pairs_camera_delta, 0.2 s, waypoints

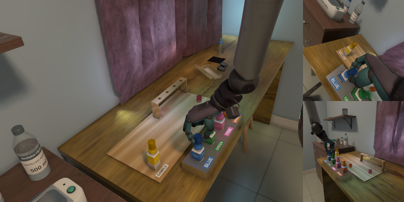R 152 119 740, 10 84 54, -96 -5 26, 16, tips 15 32 124, 24 64 125, 6 62 125, -10 43 56, -22 42 51. Base. Camera 635, -9 -84 -54

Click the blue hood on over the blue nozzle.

position x=+0 y=+4 z=+2 grip=-15 thumb thumb_x=+1 thumb_y=+8 thumb_z=-2 index index_x=-1 index_y=-5 index_z=-1 middle middle_x=+0 middle_y=-4 middle_z=-1 ring ring_x=+0 ring_y=+0 ring_z=+0 little little_x=+0 little_y=+0 little_z=+0 | base forward=+0 left=+0 turn_left=+0.0
